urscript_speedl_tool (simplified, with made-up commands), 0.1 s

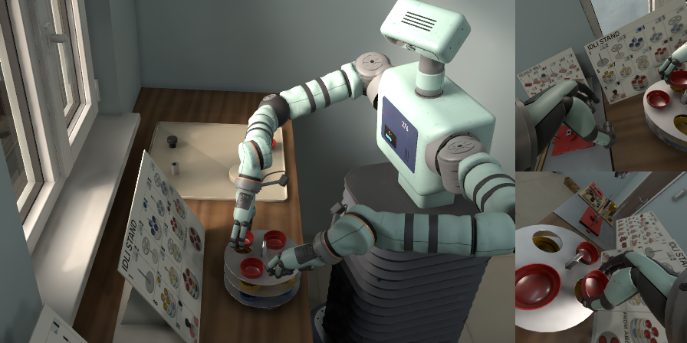R 12 932 1029, 0 100 0, -32 0 -95, 49, tips 12 8 104, 18 69 105, 3 71 105. L 102 837 825, -11 94 33, 96 2 27, 26, tips 13 -13 91, 13 -66 92, 6 -37 63. Base. Camera 1070, 3 58 81, 100 -5 0

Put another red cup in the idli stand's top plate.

right: speedl(in_tool([-0.003, -0.014, -0.002, 0.00, 0.00, 0.00]), a=5)
right: rq_move(147)
right: set_thumb([0.000, 0.000, 0.000])
right: set_index([0.000, 0.000, 0.000])
right: set_middle([0.000, 0.000, 0.000])
left: speedl(in_tool([0.000, 0.000, 0.000, 0.00, 0.00, 0.00]), a=5)
left: rq_move(172)
left: set_thumb([0.000, 0.000, 0.000])
left: set_index([0.000, 0.000, 0.000])
left: set_middle([0.000, 0.000, 0.000])
set_base([0.000, 0.000, 0.00])
